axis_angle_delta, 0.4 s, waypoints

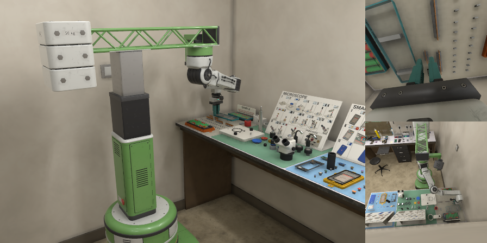R 775 445 55, 1 0 -100, -100 -2 -1, 18. Base. Camera -643 -1448 671, 49 83 -28, 86 -51 -3

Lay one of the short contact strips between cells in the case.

position: 0.0 0.0 -2.5; rotation: -0.07 0.05 1.00 0.5
base: 0.0 0.0 0.0
